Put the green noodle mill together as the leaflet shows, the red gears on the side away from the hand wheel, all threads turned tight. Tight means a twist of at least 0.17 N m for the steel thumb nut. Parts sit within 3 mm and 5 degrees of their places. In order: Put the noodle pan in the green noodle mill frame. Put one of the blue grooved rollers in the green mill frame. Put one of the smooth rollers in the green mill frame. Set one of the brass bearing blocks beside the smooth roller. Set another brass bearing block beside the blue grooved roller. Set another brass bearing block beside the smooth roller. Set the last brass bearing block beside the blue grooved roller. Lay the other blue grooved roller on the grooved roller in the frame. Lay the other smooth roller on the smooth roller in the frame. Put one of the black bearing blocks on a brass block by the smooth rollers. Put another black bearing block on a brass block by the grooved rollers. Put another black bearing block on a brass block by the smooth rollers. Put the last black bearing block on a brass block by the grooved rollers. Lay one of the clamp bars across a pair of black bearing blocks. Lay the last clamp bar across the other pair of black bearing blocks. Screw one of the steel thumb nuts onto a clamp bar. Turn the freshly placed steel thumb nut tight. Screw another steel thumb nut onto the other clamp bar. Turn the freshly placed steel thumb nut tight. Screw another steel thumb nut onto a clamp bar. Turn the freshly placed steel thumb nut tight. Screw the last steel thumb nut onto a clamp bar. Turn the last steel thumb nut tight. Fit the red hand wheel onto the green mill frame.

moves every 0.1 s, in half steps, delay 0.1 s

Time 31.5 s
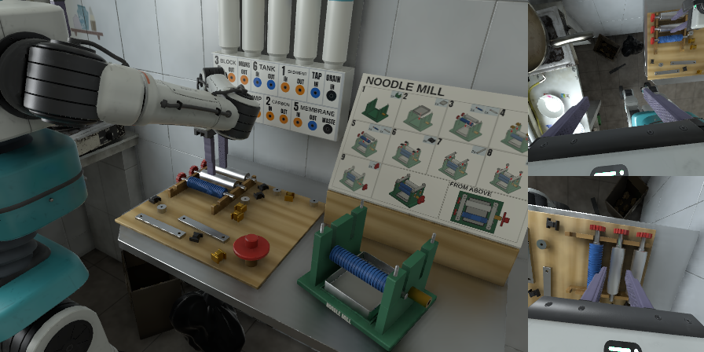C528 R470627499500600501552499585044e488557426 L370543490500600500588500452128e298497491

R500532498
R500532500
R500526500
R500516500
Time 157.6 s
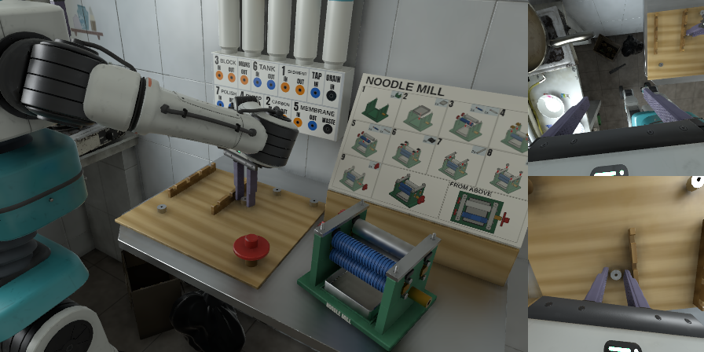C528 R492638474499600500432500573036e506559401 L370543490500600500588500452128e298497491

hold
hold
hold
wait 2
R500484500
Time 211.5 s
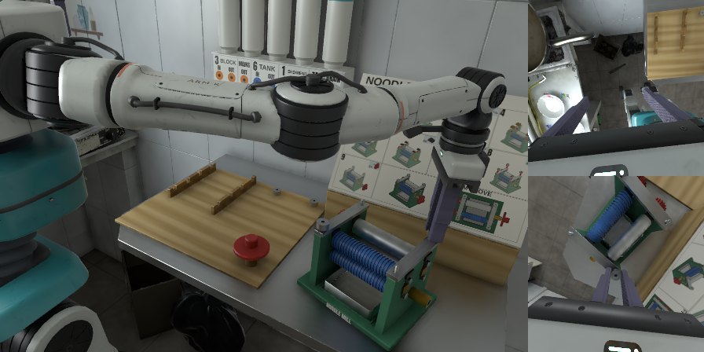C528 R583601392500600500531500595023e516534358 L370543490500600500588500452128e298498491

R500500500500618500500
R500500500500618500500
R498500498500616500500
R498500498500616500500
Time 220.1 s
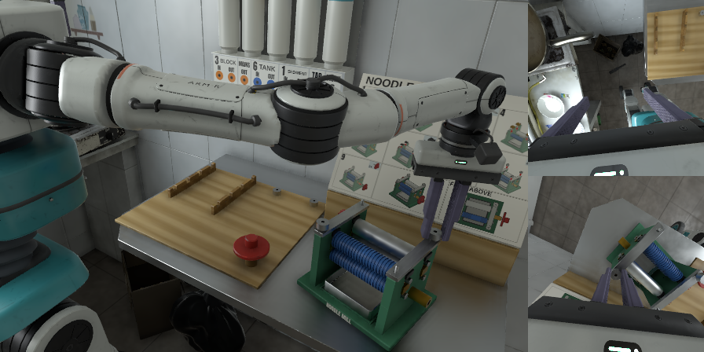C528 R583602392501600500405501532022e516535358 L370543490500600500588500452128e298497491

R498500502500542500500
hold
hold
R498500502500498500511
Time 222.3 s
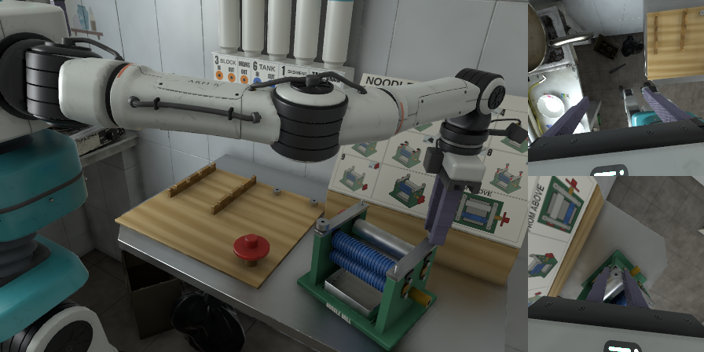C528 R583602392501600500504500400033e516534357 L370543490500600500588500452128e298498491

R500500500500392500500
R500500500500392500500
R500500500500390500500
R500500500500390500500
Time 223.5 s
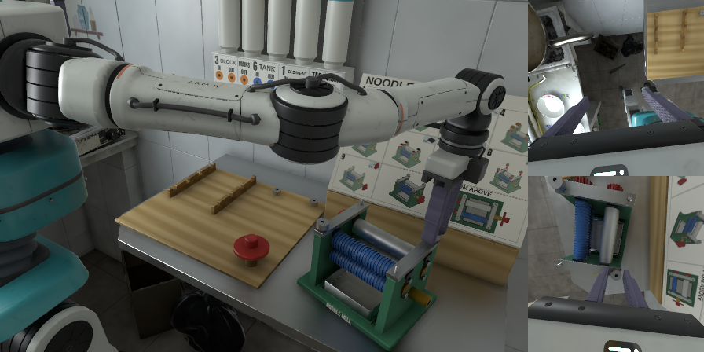C528 R583602392501600500555499584033e516534357 L370543490500600500588500452128e298497491

R500500500500438500500
hold
hold
hold
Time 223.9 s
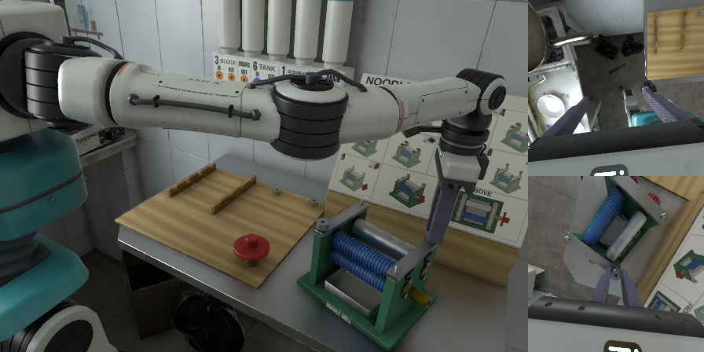C528 R583602392501600500530499595024e516534357 L370543490500600500588500452128e298497491

hold
R500500500498508500500
R500500500498546500500
R500500500500590500500
R500500500500608500500
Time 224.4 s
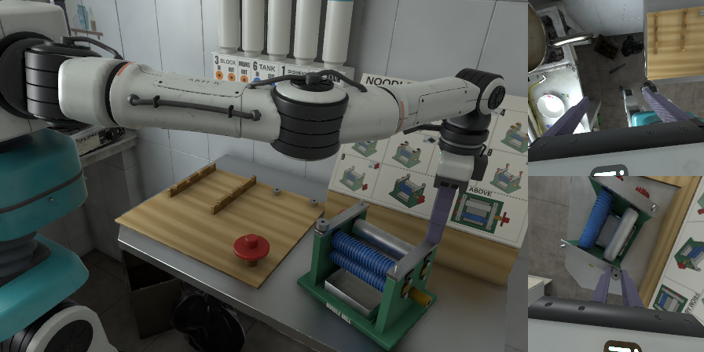C528 R583602392501600500553499585024e516534357 L370543490500600500588500452128e298497491

R498500500500610502500
R498500500500612500500
R498500500500612500500
R498500498500612500500
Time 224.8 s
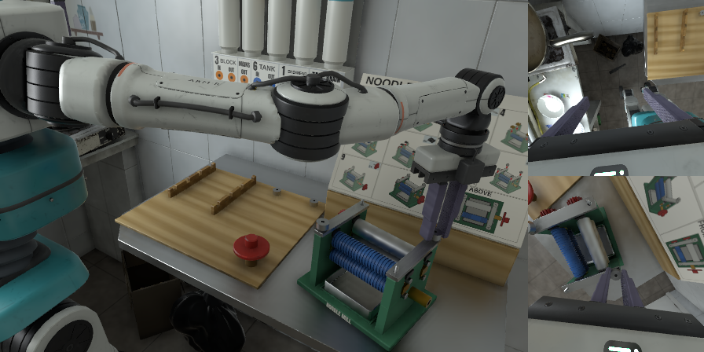C528 R583602392501600500600499505024e516534358 L370543490500600500588500452128e298497491

R496500499500612500500
R496500499500612500500
R496500499500612500500
R496500499500612500500
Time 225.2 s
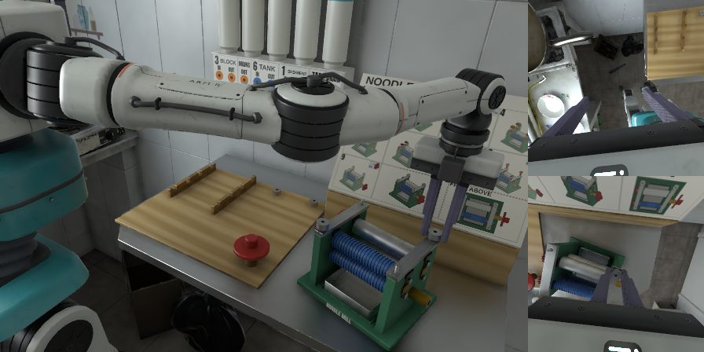C528 R584602392501600500569499427024e516535358 L370543490500600500588500452128e298497491

R494500499500612502500
R494500499500612502500
R494500501500610502500
R494500501500610502500
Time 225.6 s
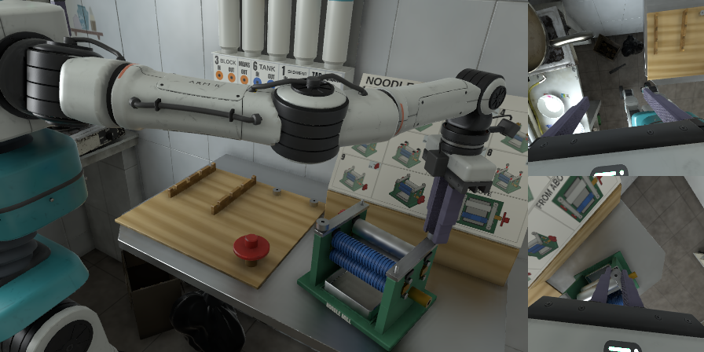C528 R584602392501600500500500400024e516535358 L370543490500600500588500452128e298497491

R494500501502612500500
R494500501502612500500e501494494
R496500501500612502500
R498500500500612502500
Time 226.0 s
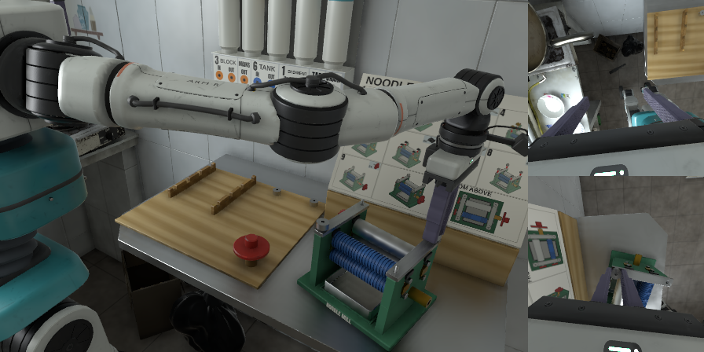C528 R583602392501600500425501434023e516535357 L370542490500600500588500452128e298497491

R498500498500604500500
R498500498500566500500
R499500496500526502500
hold
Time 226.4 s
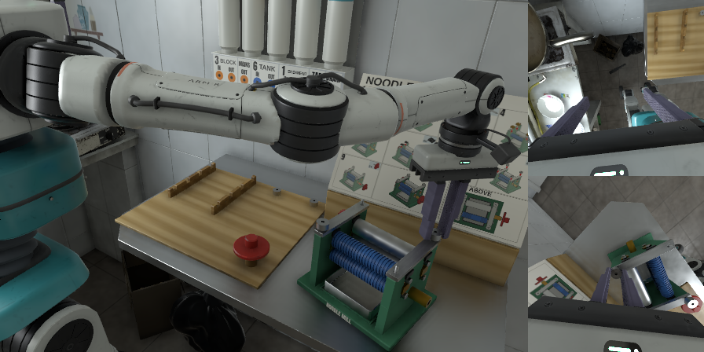C528 R583602392501600500401501488024e516535357 L370543490500600500588500452128e298497491

hold
R496500497500502500510
hold
hold
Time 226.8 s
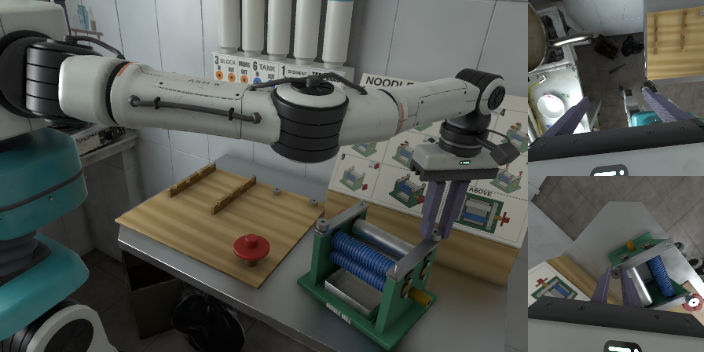C528 R583602392501600501401501489024e516535357 L370543490500600500588500452128e298497491

hold
hold
R502500500
hold
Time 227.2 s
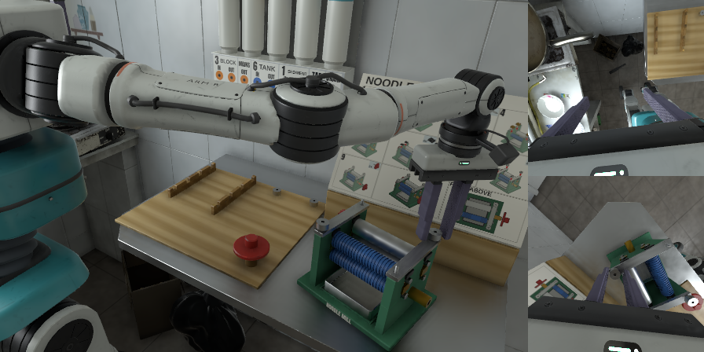C528 R583602392501600500401501490034e516535357 L370543490500600500588500452128e298497491

hold
hold
R500486500
R500472502500498500500
R492466509500486500500
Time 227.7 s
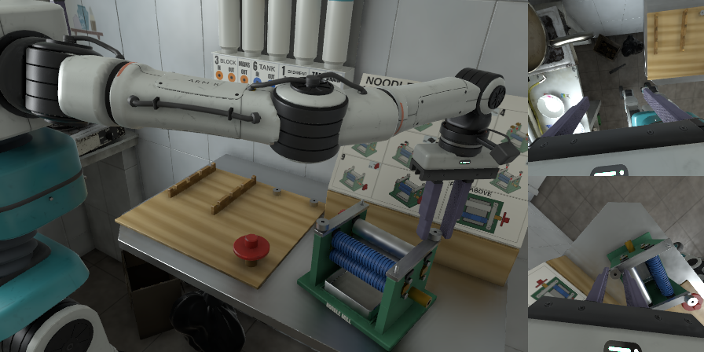C528 R583600392501600500401501489034e516534357 L370543490500600500588500452128e298497491

R486468519500472500500
R480476528498456500500
R474484537500444500500
R469490542500438502500
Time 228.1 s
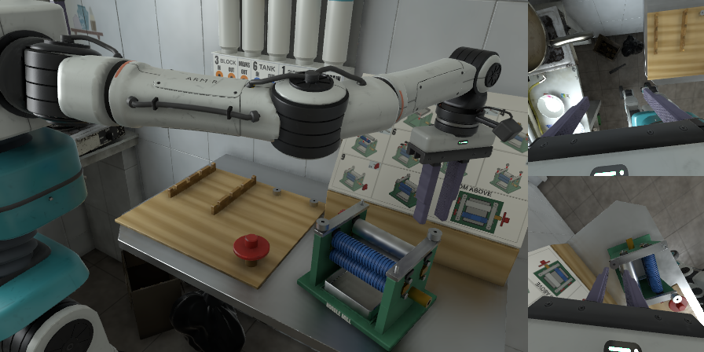C528 R580594396501600500405501469034e516533357 L370543490500600500588500452128e298497491

R469494542500438502500
R471498543500438500500
R471500541500438500500
R469500540500438500500
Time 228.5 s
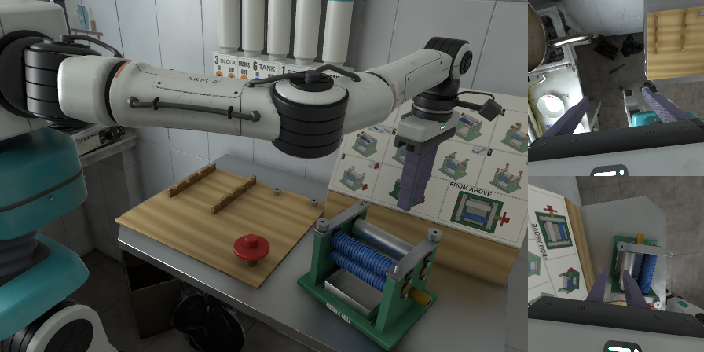C528 R573592407501600500435500424034e516533358 L370543490500600500588500452128e298497491

R469500542500438502500
R471502543500438502500
R471504543502438500500e504498511
R471504543502436500500e502496511
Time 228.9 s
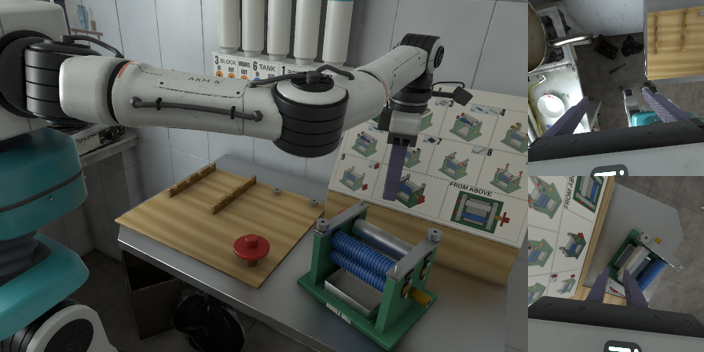C528 R567592415500600499472499404034e516534360 L370543490500600500588500452128e298497491

R471502541500438500500
R469504540500438500500
R469506540500438502503
R471506543500438502500
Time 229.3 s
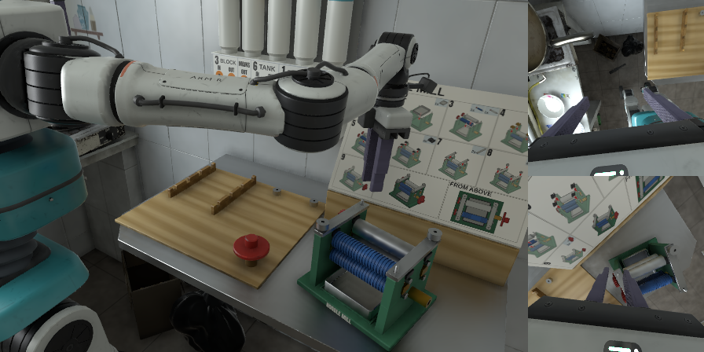C528 R560593424501600500521500402034e517534363 L370543490500600500588500452128e298497491

R471506541500438500500
R471506541500438500500
R469508540500438500503
R469508542500438500500
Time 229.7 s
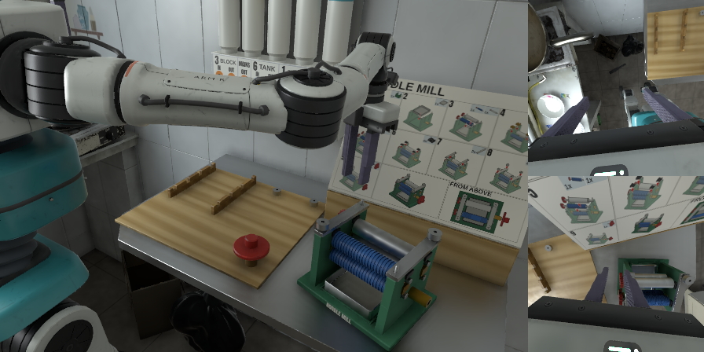C528 R552595435501600500568499427037e517535369 L370543490500600500588500452128e298497491

R471508543502438502500
R471506543502438502500
R471508541500438500500
R471508541500436500500
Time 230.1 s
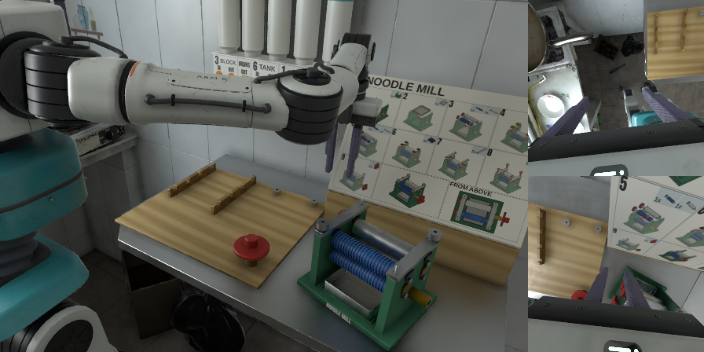C528 R546596443500600500592500462037e517536374 L370543490500600500588500452128e298497491

R469508542500436500500
R471510543500438500500
R471510543500438500500e496498530
R471512541500438500500
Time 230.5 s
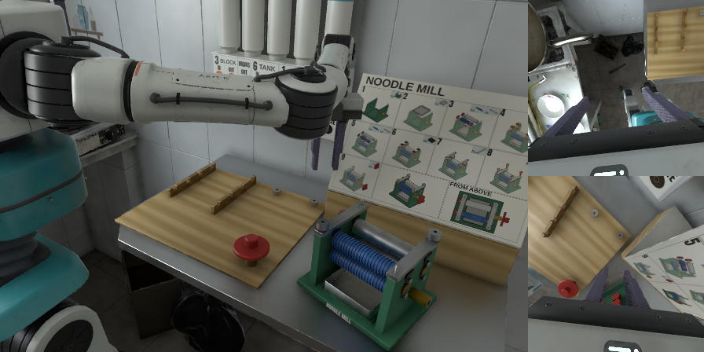C528 R539598453500600500599500510037e517537382 L370543490500600500588500452128e298497491

R469512540500438502500
R469514542502438502500
R471516543502438500500
R471516541500438500500
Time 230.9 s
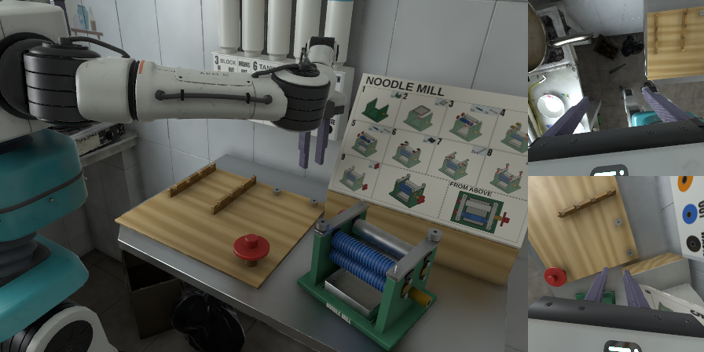C528 R532602463500600500580500560037e515538391 L370543490500600500588500452128e298498491

R471518541500438500500
R471522543500438500500
R471524541500438500500
R471528541500438500500
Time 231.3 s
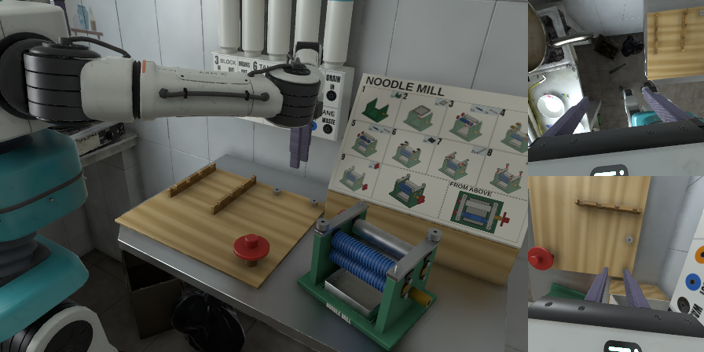C528 R526605471500600500548500588037e513539398 L370543490500600500588500452128e298498491

R471534541500438500500
R469544542502436500500
R469552540502438500500
R474562537500444500500
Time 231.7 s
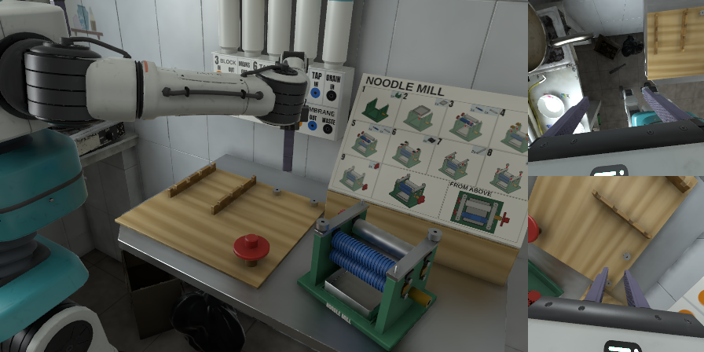C528 R518615482500600500495500600037e507543409 L370543490500600500588500452128e298498491

R477570532500452500500
R485562521500468500500
R494548509502486500500
R499532504502496500500
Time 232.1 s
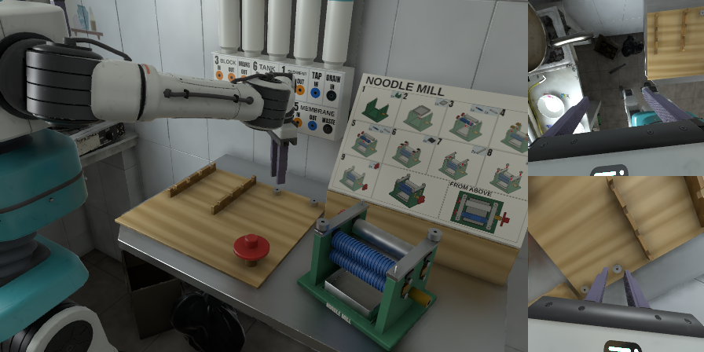C528 R514628487500600499466501594037e502548415 L370543490500600500588500452128e298498491

R500518500
R500506500
R500502500
hold
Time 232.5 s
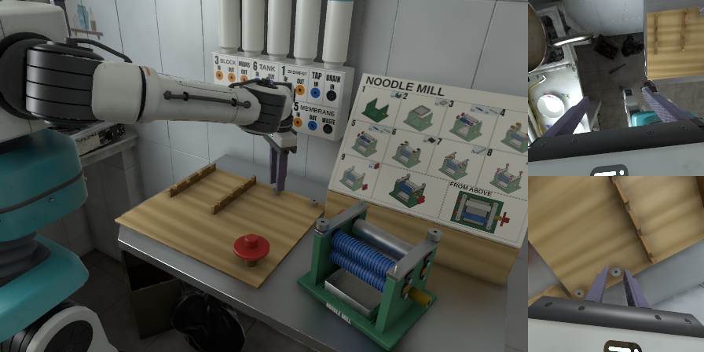C528 R514632488500600500464500593037e501550415 L370543490500600500588500452128e298498491

hold
hold
R500512500
R500526500
R500526500
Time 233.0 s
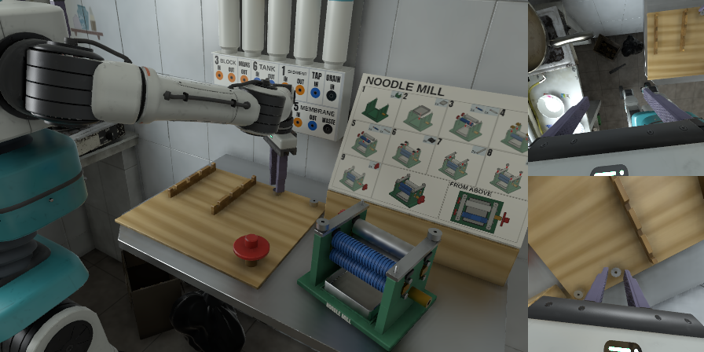C528 R514635488500600500464500593037e500552416 L370543490500600500588500452128e298498491

R502518500
R500508500
R500502500
hold
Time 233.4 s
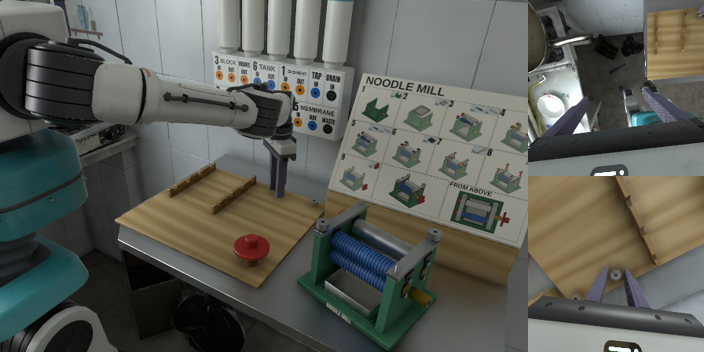C528 R514638488500600500464500593037e499553416 L370543490500600500588500452128e298498491

R500500500500500500463
hold
hold
hold
hold
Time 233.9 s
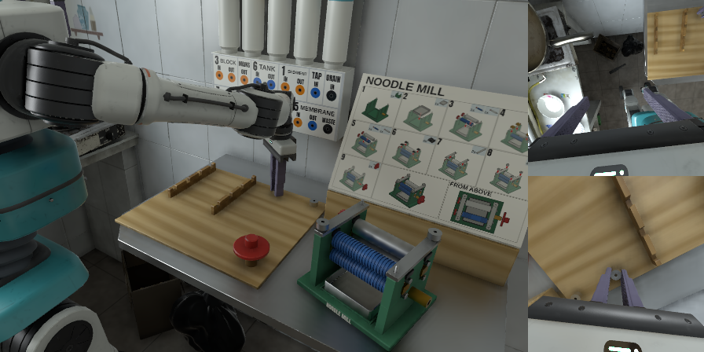C528 R514638488500600500464500593022e499553416 L370543490500600500588500452128e298498491

hold
R500486500
R502466498
R506438491500498500500
R513416476
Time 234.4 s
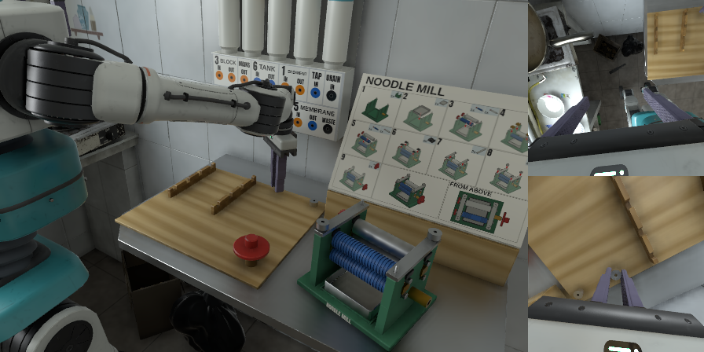C528 R514632487500600500464500593022e501551416 L370543490500600500588500452128e298498491

R528404455500496500500
R543408431500492500500
R555422413498490502500
R559436404498490502500
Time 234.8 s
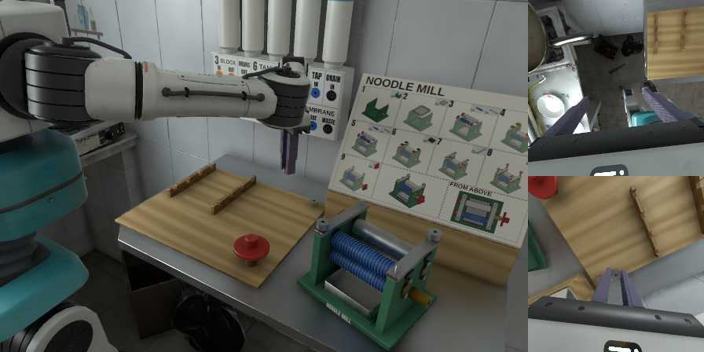C528 R523610473500600500459500591022e512540399 L370543490500600500588500452128e298498491

R562444401500490502500
R562446399500490502500
R562446401498490500500
R562446401498490500500
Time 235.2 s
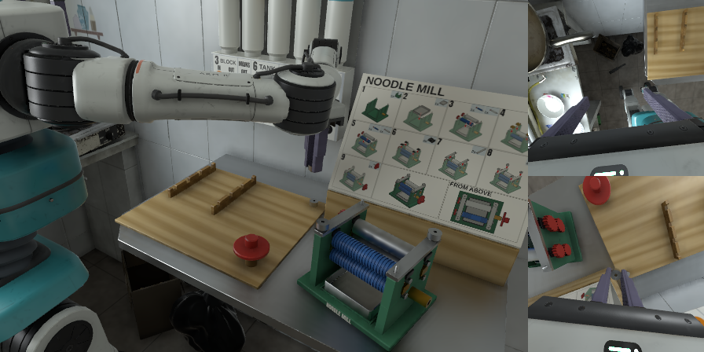C528 R536599453500600501453499588022e516536383 L370543490500600500588500452128e298498491

R562446401498490500500
R562450401498490500500
R558460408500490500500
R549472420500492500500
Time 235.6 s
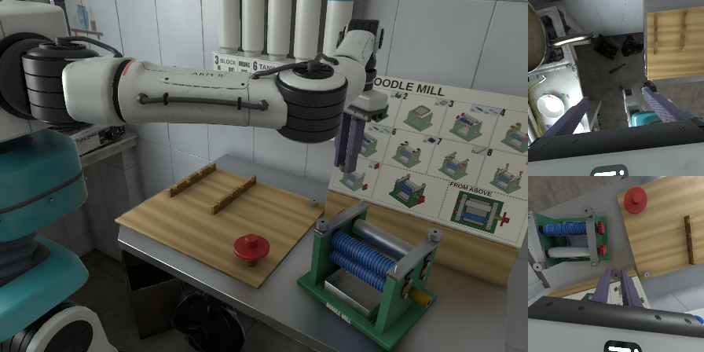C528 R551587429500600501445499584022e517531363 L370543490500600500588500452128e298498491

R534494444498494500500
R521512468
R511518486
R503514496
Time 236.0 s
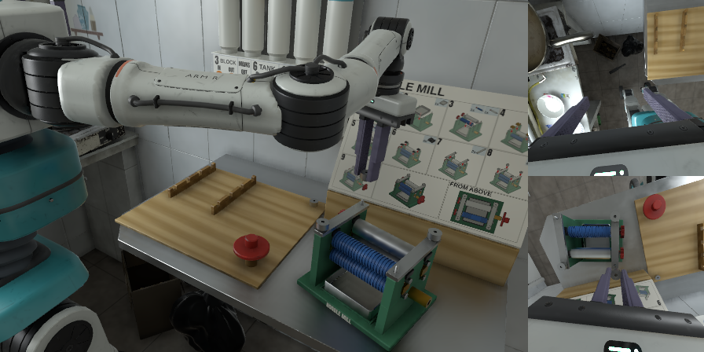C528 R556587420500600500443500582022e516531358 L370543490500600500588500452128e298498491

R500508500
hold
hold
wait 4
R500514502
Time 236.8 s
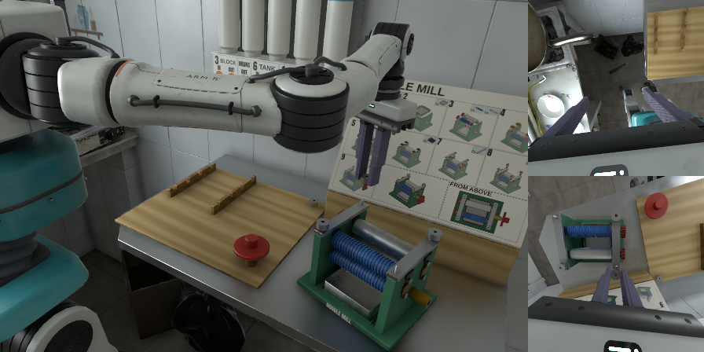C528 R556589420500600500443500582022e516531358 L370543490500600500588500452128e298498491

R500530502
R500540500
R500544498
R498534500
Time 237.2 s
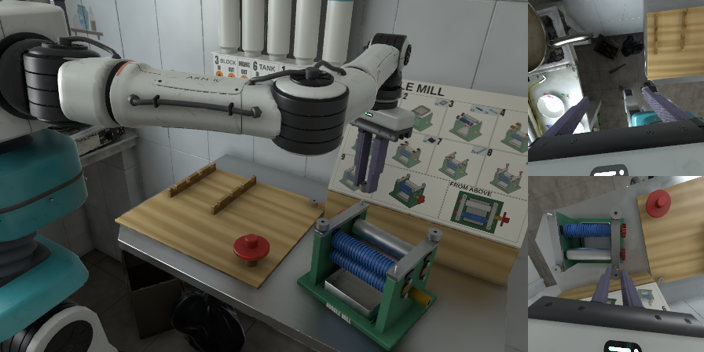C528 R556595420500600500443500582022e516533357 L370543490500600500588500452128e298498491

R500520500
R500514500
R500512500
hold
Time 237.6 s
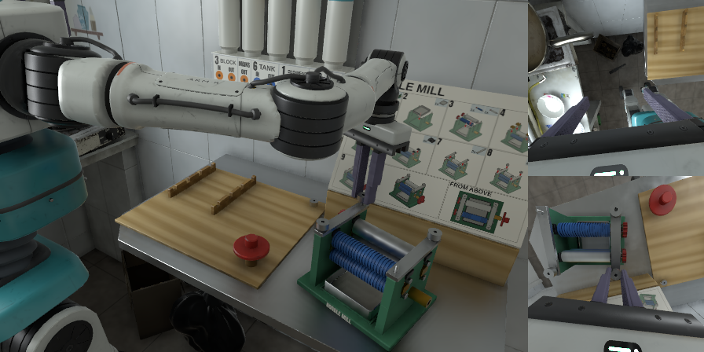C528 R556601420500600500443500582022e516534357 L370543490500600500588500452128e298498491

hold
hold
R500504502500548500500
R500504502500598500500
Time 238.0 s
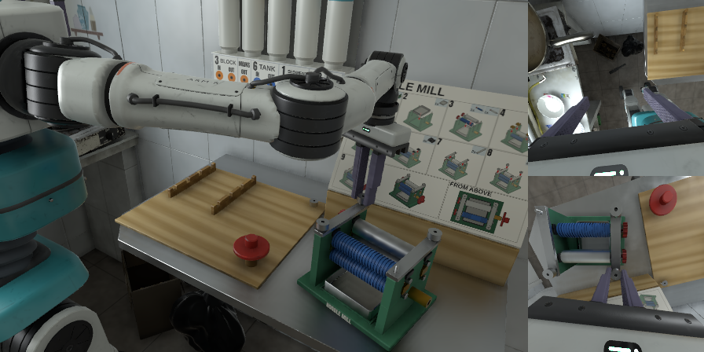C528 R556601420500600500447500585022e516534357 L370543490500600500588500452128e298498491

R500504500500616500500e500494498
R500504500500618498500
R500504500500618498500
R500504500500618500500
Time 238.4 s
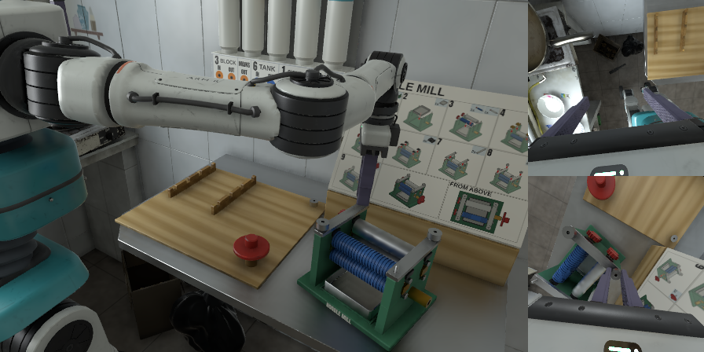C528 R556601420501600500531500595022e516533357 L370543490500600500588500452128e298497491

R500504500500618500500
R500504500500618500500
R500504500500618500500
R500504500500618500500
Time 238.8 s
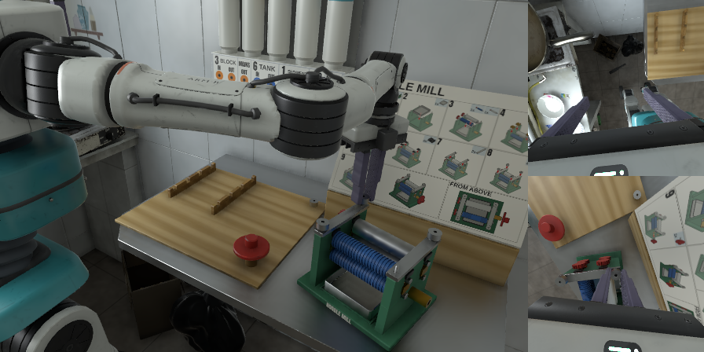C528 R556601420500600500594500534022e516534357 L370543490500600500588500452128e298497491

R500504500500618500500
R500504500500616500500
R498504500500616500500e499492494
R498504500500618500500
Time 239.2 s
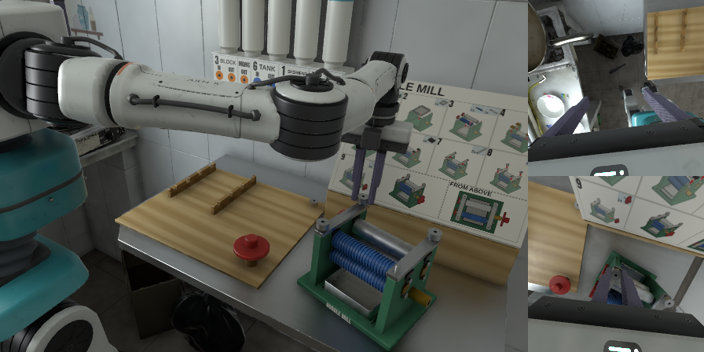C528 R557601420500600500579500439022e516533357 L370543490500600500588500452128e298497491

R498504500500618500500
R498504500500618500500
R498504500500618500500
R498504500500618500500
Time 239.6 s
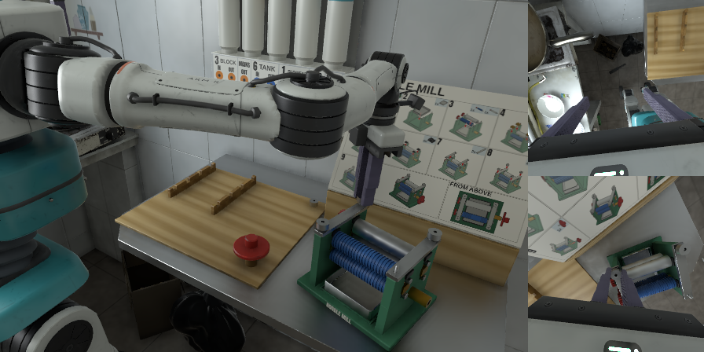C528 R557601420500600500501500400022e516534357 L370543490500600500588500452128e298497491

R498504500500616500500
R498502502500616500500
R498502502500618500500
R498502502500618500500
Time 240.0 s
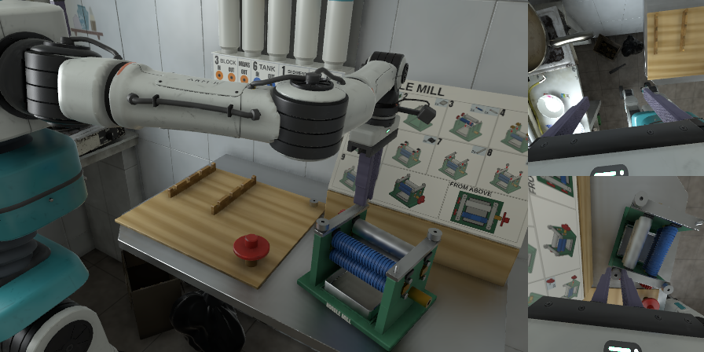C528 R557601420500600500422501437022e516534357 L370543490500600500588500452128e298497491

R498502502500618500500
R498502502500608500511
R500502502500566500500e500492498
R500502502500524500500
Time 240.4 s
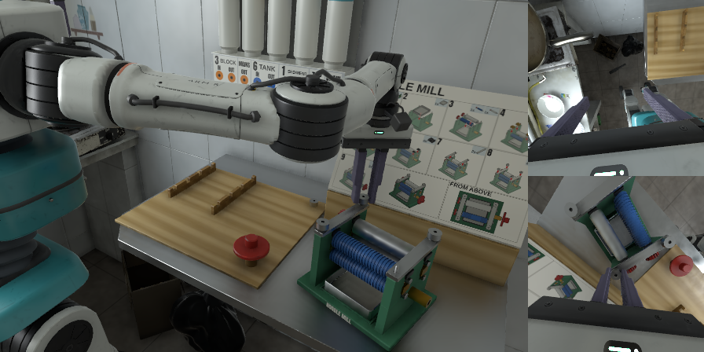C528 R556601420501600500400501502022e516534357 L370543490500600500588500452128e298497491

hold
R500502500500492500500
R500500498500450500500
R500500498500406500500
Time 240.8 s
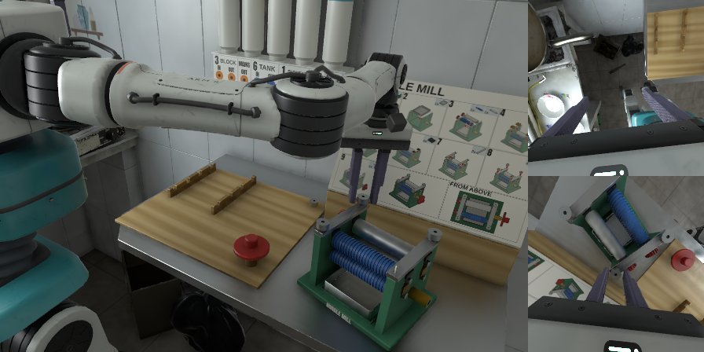C528 R556601421500600500400500499033e516533357 L370543490500600500588500452128e298498491

R500500500500386500500
R500500500500382500500
R500500500500384500500
R500500500500384500500
